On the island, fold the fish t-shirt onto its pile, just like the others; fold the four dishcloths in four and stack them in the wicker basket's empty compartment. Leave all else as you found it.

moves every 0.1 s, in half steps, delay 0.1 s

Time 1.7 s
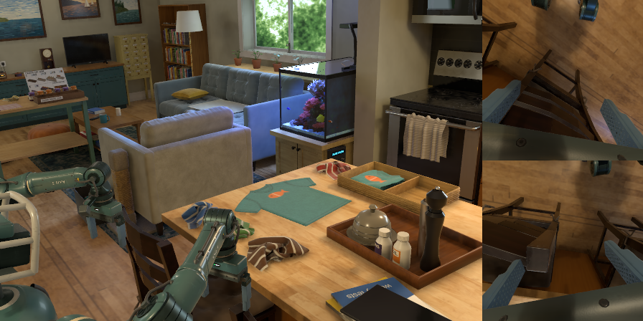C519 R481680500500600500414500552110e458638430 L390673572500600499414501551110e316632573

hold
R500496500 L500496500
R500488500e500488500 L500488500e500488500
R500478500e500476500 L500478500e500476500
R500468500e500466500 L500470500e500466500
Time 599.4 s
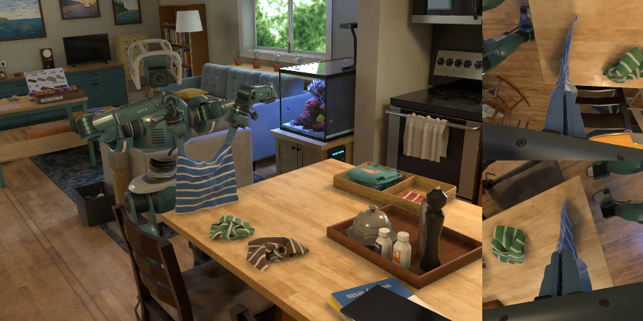C519 R435642685511599506452500588003e359606667 L479641714460589479546499411002e523609795

R499440486502478498500 L513438514496474509500
R500464492500486500500 L508464509499484506500
L503490504500494502500
R502500498
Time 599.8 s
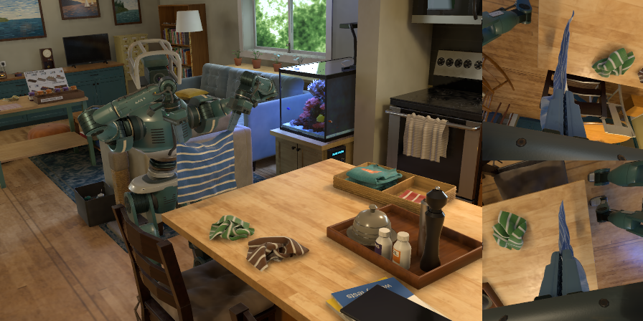C519 R435632683511599508441500581003e360604668 L481631716460587471559500419002e523608800

hold
hold
hold
R500502500 L500500498
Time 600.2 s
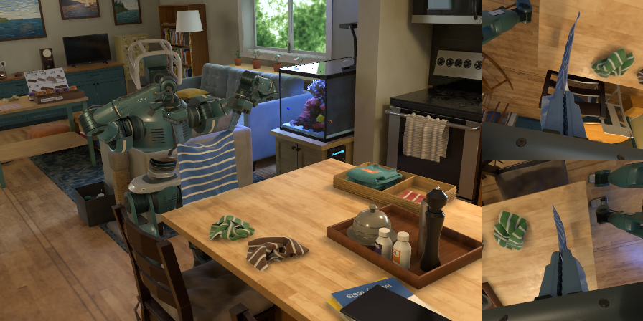C519 R436632682511599508441500581003e360604668 L482631716460587471559500419002e523608800

hold
L500500500
hold
hold
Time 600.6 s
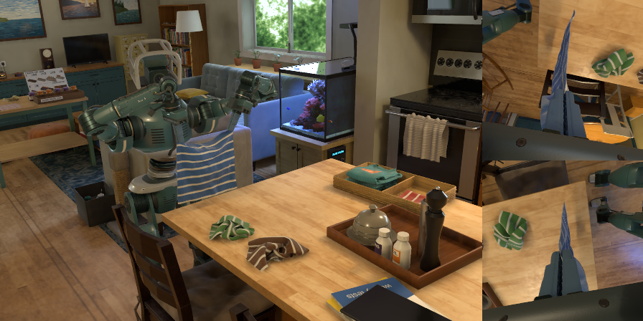C519 R435632682511599508441500581003e360604668 L481631716460587471559500419002e523608800

hold
hold
hold
hold
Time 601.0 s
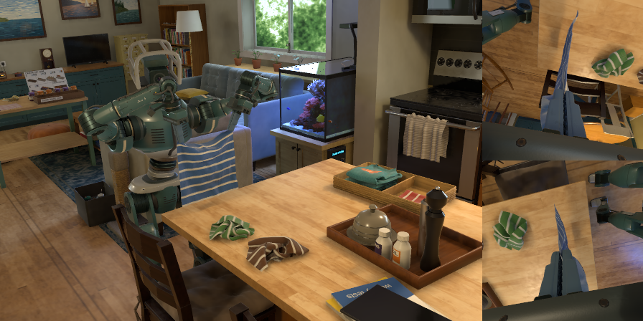C519 R436632682511599508441500581003e360604668 L481631716460587471559500419002e523608800

hold
hold
hold
hold
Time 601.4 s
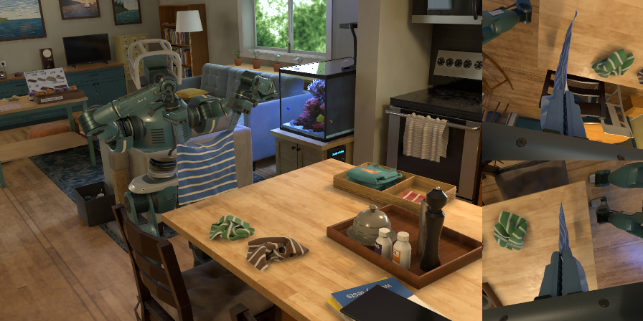C519 R436632682511599508441500581003e360604668 L481631716460587471559500419002e523608800

hold
hold
hold
hold
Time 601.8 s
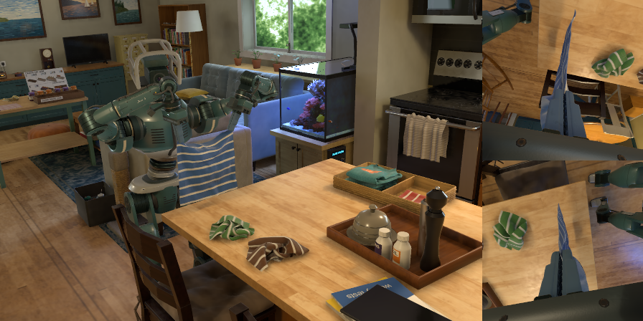C519 R436632682511599508441500581003e360604668 L482631716460587471559500419002e523608800

hold
hold
hold
hold
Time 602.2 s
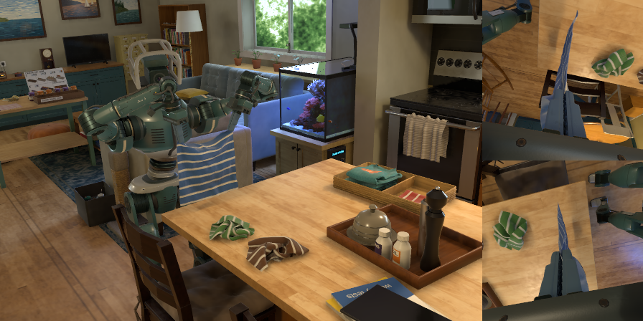C519 R436632682511599508441500581003e360604668 L481631716460587471559500419002e523608800

hold
hold
hold
hold
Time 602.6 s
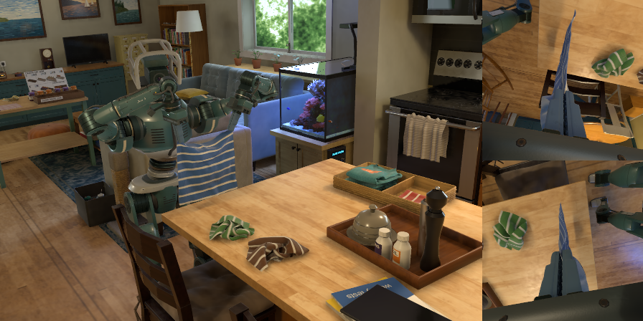C519 R436632682511599508441500581003e360604668 L481631716460587471559500419002e523608800

B500503500
B500507500
B500512501
B500516501
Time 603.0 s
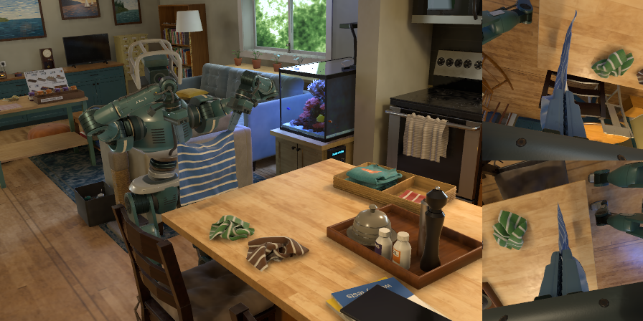C519 R437632683511599508441500581003e363604669 L483631717460587471559500419002e526608801

B500519501
B500522501
B501525501
B501528501
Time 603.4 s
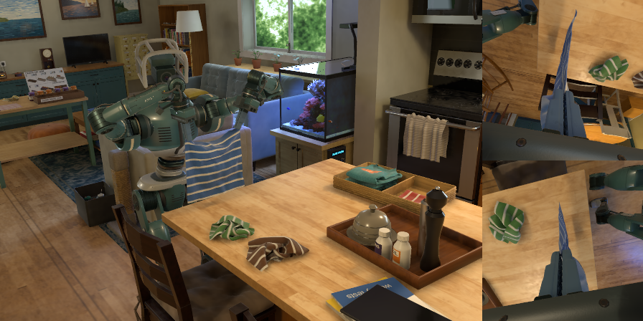C519 R445632689511599508441500581003e371604674 L491631723460587471559500420002e534608807

B500531501
B500534502
B500535502
B500536502
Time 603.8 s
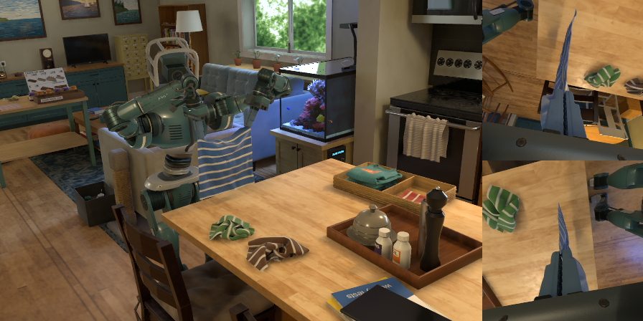C519 R457632697511599508440500580003e384604683 L503631731460587470560500420002e546608816

B501537501
B501537501
B500537502
B500536502
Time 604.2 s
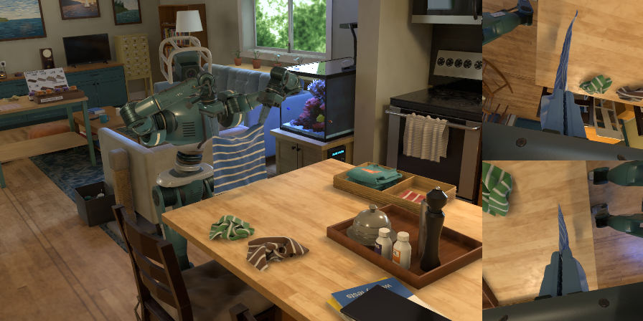C519 R471632706511599508440500580003e398604692 L517631741460587470560500420002e559608826

B500536502
B501534502
R500500500 B501532501
B500530501
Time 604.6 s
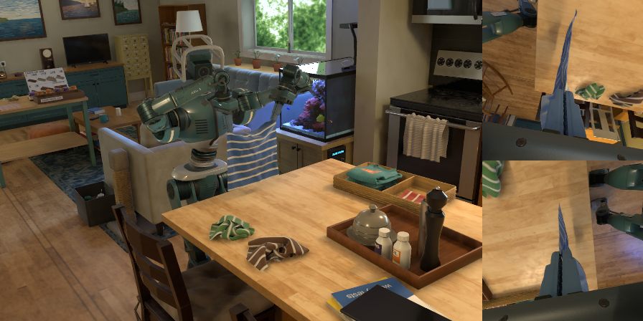C519 R485632716511599508440500580003e411604700 L530631750460587470561500420002e572608836

B500528501
B500525501
B500521501
B500518501
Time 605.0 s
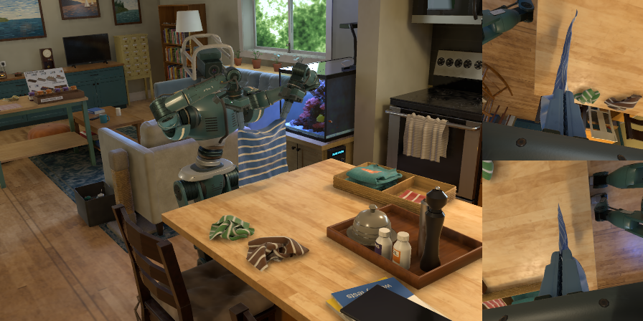C519 R495632723511599508439500579003e420604707 L540631758460587470561500421002e581608843

B500514501
B500510501
B500506500
hold
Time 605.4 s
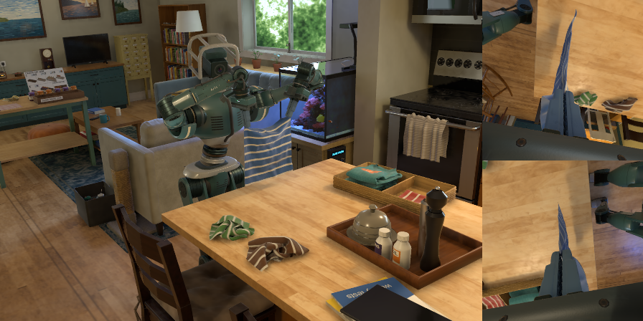C519 R499632726511599508439500579003e425604710 L545631761460587470561500421002e584608846

hold
hold
hold
hold
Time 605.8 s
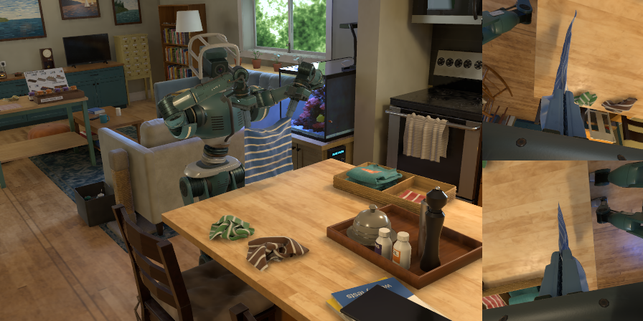C519 R499632726511599508439500579003e424604710 L545631761460587470561500421002e584608846

hold
R504504477 L508504478
R508508456 L516508458500502500500
R510510445500502502500 L518512447
R510510445 L518512447
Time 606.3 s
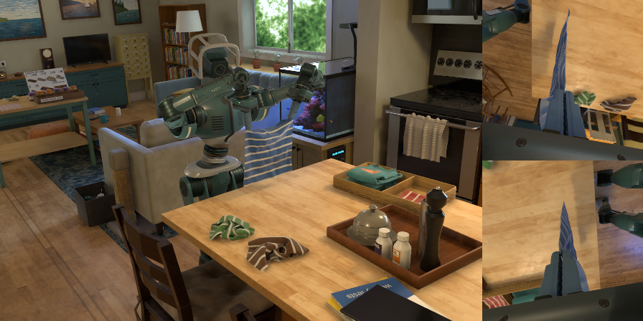C519 R501633718510599508440500580003e425606709 L547632754460587471560500420002e584608839

R510510449498502500500 L517510452
R510510449 L517508452498502500500e490494461
R508508449 L519510449e490496459
R510508449500502500500 L519510451
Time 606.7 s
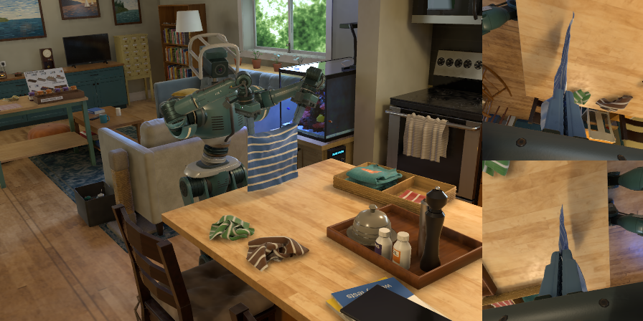C519 R503635707510599508440500580003e427608708 L552634743460587470559500419002e582608830

R517510454 L522510457500500500500
R525512460 L527510460
R530512464 L529512462
R530510464e534500508 L527512462
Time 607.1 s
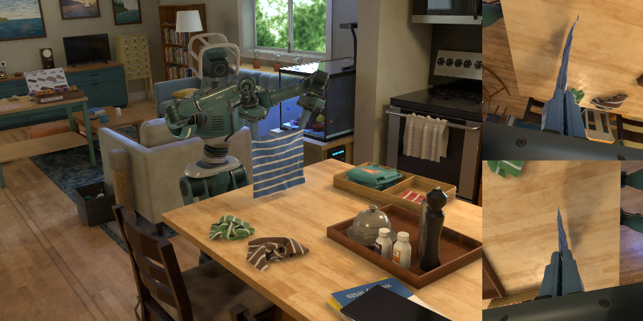C519 R508638697510599508441500581003e434609709 L557637733460587471559500419002e580610821

R529510462e537494511 L527512460
R529510462 L527512462
R529512462 L527512462
R526514466 L526514466
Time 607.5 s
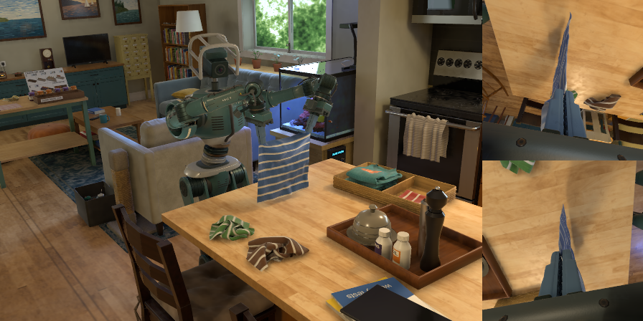C519 R514640688510599507441500581003e443609711 L563639725460587470559500419002e576612812

R511522486498500498500 L511522484e494502491
R495530505 L495530505498500498500e512506518
R487534515495500497500 L489530516495500497500
R487534517495500497500 L487534519495500497500
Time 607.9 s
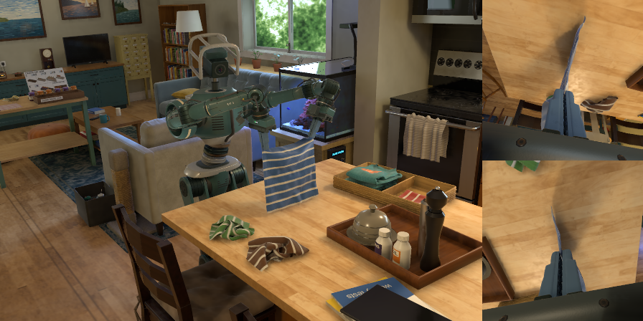C519 R514647688511599505441502581003e440612710 L564645724461587469559498419002e578613814

R484530522497500496500 L484532522
R479528527497500496500 L481528528498500498500
R478526531 L478524531
R478524533498500498500 L476524533498500498500
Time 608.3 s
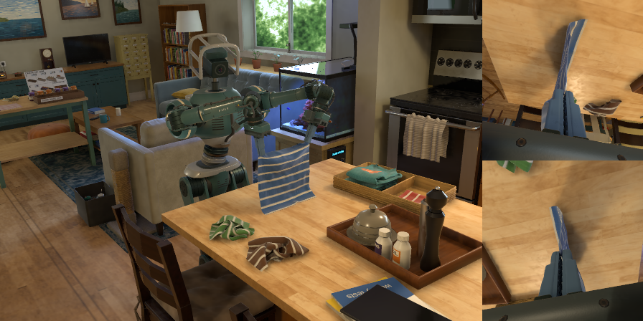C519 R510653694513599503441505581003e431616707 L559652730462587467559495419002e582616822

R478526531498500498500 L478526533498500498500e514504538
R477528529498500498500 L480526531498500498500e511502537
R477526529e469504496 L478524531498500498500
R477526529498500498500 L478526531498500498500
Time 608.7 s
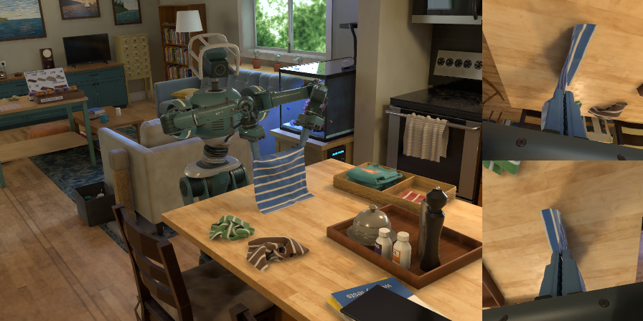C519 R505659701514599501441508580003e424618705 L554658737463586466559493419002e585617829

R478526531 L478526531498500498500
R478526531498500498500 L478526531498500498500
R478526531498500498500 L478526531498500498500
R475526529 L478524533498500498500
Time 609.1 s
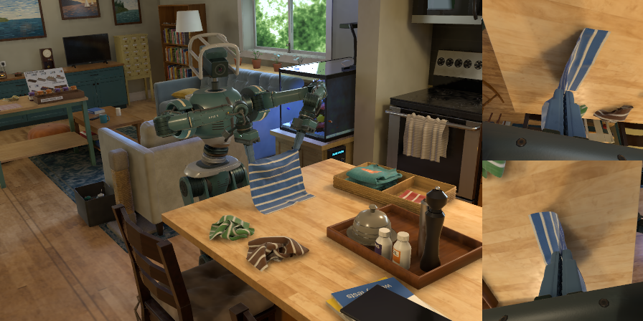C519 R500665708516599499441510580003e417620705 L549664744465586464559490420002e587620836

R476526531498500500500 L476524533
R476526533 L476526533498500498500
R476526533500500498500 L476526533
R476526533500500498500 L476526533e503504526
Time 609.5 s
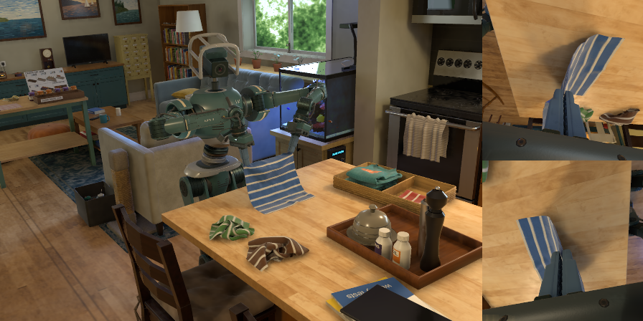C519 R495671715517599498441511580003e412623704 L544670751466586462559489420002e588622842

R476526531 L476524533e503504524
R474526534498500500500 L476524535500500498500e500502522
R474526534e478502502 L474526536498500498500
R476526533 L474526534
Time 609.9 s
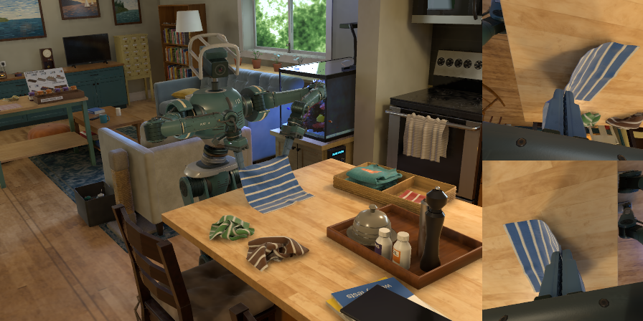C519 R489676723517598497441512580003e407625705 L538675759466586462559487420002e588623848

R476524533500500498500 L476524533
R476526533 L476524533
R474526534498500500500 L474526536498500498500
R478524531498500500500 L478524533
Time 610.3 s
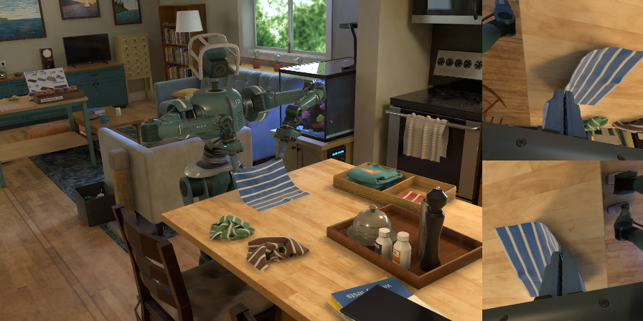C519 R483682730518598496442514580003e404627705 L533681767467586461559486420002e588625852

R487516519 L487514519
R495506505
hold
L500500500
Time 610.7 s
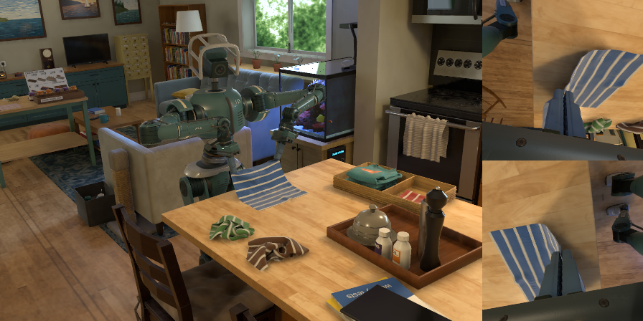C519 R482684733518598496442514580003e403628705 L531683769467586461559486420002e588626853

hold
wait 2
R510500490505502503500 L514502487505502503500
R520502480509504506500 L528504476509504506500
R526504477512504508500 L533504471512504508500
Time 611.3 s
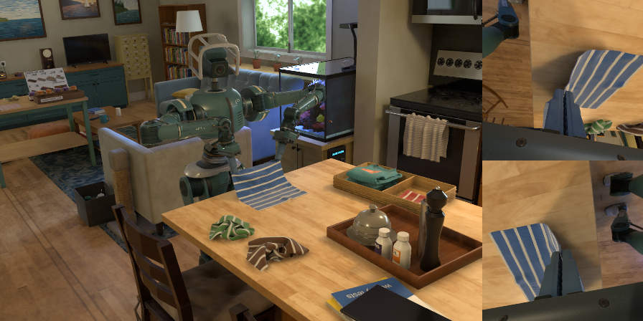C519 R484684731515599499443510581003e405628705 L534683767464586464558491419002e589626851

R526504477512502508500 L531504471512504508500
R523504473512502508500 L527504470512502508500
R520504469512500508500 L524506469512500508500
R522506469512500508500 L522508467512500508500e499500462
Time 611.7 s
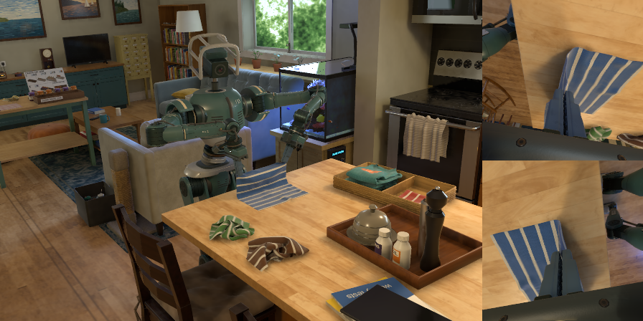C519 R489685724509599508443498582003e411629704 L540684760458586473556502417002e589627844

R522506469512500508500 L520508468512500508500e495496456
R519510472512500508500 L519512472512498508500e497506464
R516514477512500508500 L518514476511498506500e495510464
R516516478509500506500 L516516478509500506500
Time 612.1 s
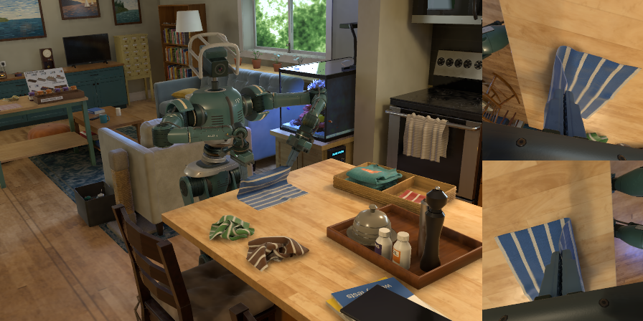C519 R493687718503598518444487582003e417631703 L544687753453586481556513418002e588628836

R516514478509500506500 L516516477509500506500
R516512477509500506500e529502500 L516514477509500506500
R516516478509500506500 L514516479511500506500
R516518478509500506500 L514518479511500506500
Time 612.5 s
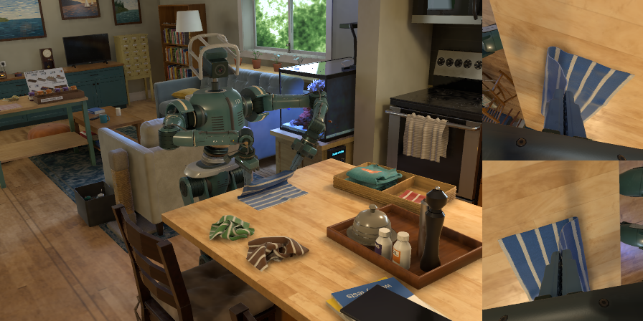C519 R497691713498597525445478580003e423632703 L548690748448585487555522420002e586631828

R514520479509500506500 L514522477509500506500
R514520479509500506500 L514522477510500508500
R514520479509500506500 L514520479509498506500
R514520479509500506500 L514520479509498506500
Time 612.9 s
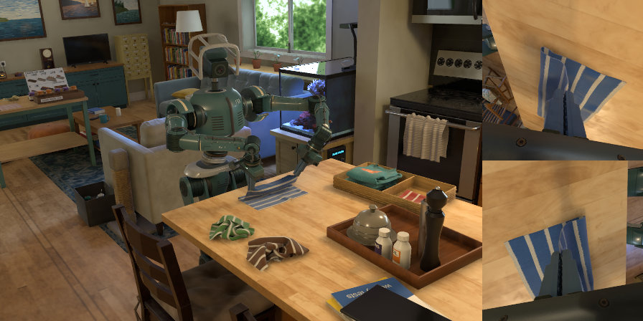C519 R500695708493594532446469578003e430636704 L551694743444582493554531422002e584635820

R515520481510500508500 L514522479509500506500
R515524483510500508500 L513524481512500508500
R513526483509500506500 L511526486512500508500
R511526484511500506500 L509528486511500506500
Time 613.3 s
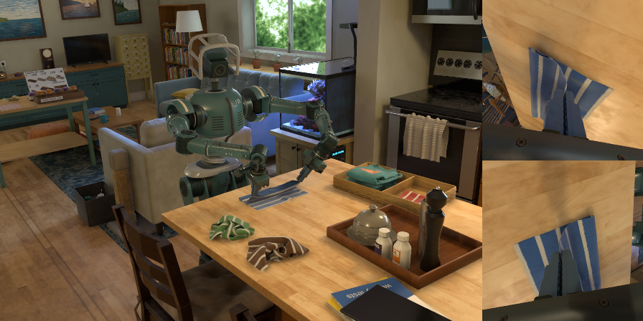C519 R503700704488591539448460576003e439640706 L554699739439579500552540424002e580640812

R511526484512500508500 L509528486511500506500
R513530481510500508500 L511528484512500508500
R515532481509500506500 L509528486512500508500
R510520488507500505500 L505518493
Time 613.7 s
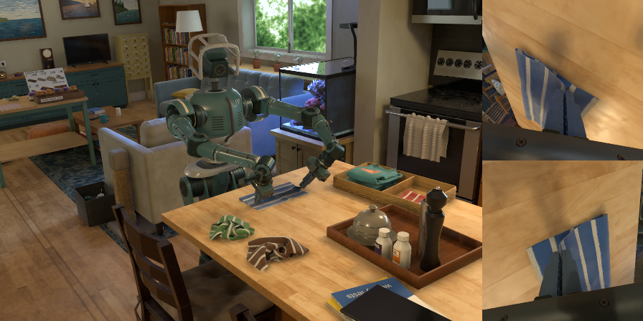C519 R506707700483587547450451572003e452645711 L556705736435575507549549428002e573646802

hold
hold
hold
hold
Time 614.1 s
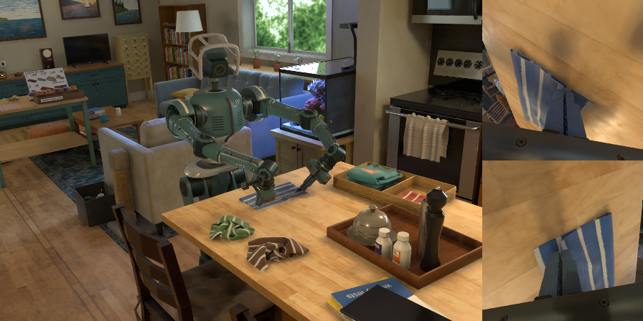C519 R506708700482586548451450571003e454646713 L557706736435575507549550428002e572646801

hold
hold
hold
R500500498
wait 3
R502500498502500502500 L505502493505500503500
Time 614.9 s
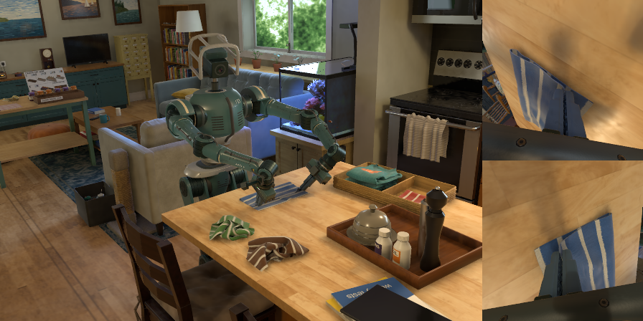C519 R506708699482586548451450571003e454646713 L557706736435575507549550428002e572646801

R505500493505500503500 L508502488507500505500
R506502491507500505500 L507504486507500505500
R505502495 L508502488505500503500
R502500500502500502500 L503500493502500502500
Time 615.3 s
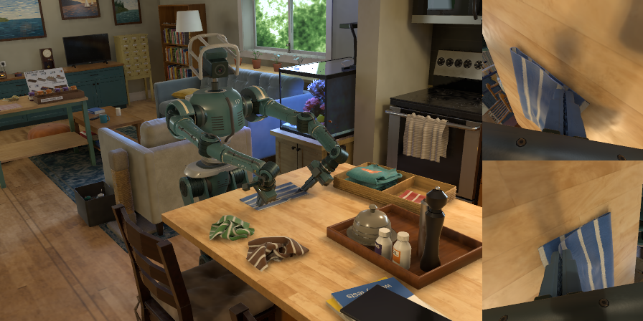C519 R507708698480584551452446570003e463647718 L558706733432573510548554431002e563649793

R500500498
L500502500
hold
hold
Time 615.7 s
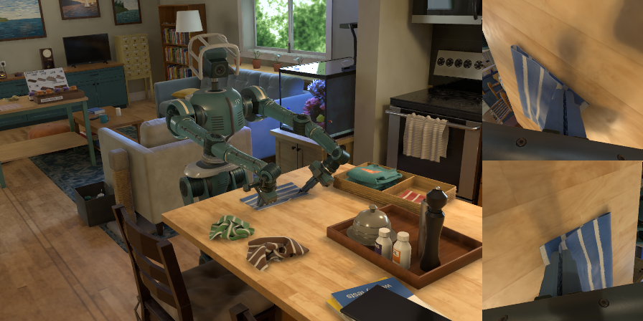C519 R507708698480583551453446569003e465647720 L559706733432573510548554431002e562649792

R500498498500500500511 L502498500500500500512
R502496498 L504496497500500498500
R507496493491500494500 L504498491494502491500
R509500486482500489500 L507502486486504482500
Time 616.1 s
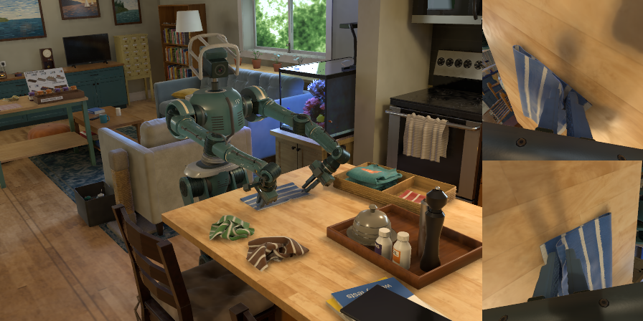C519 R508707697481585549451449571014e462646718 L559705732434575510548552430013e563648792

R509502482479500486500 L509504486484504479500e534470528
R513504483479500486500 L511504486484504479500
R513502483481500485500 L511504484484504479500
R513504483481500485500e464484483 L511504482484502479500
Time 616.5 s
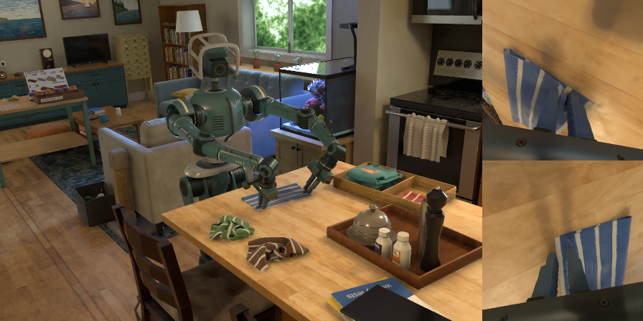C519 R510708693490593535447465577014e452643711 L561706729447585502553535423013e569643797

R513504481479502486500 L513502481484502479500
R511498482479502486500 L513500481484502479500
R507482486483500487500 L509486486488502478500
R506466491484500489500 L506470489493502475500
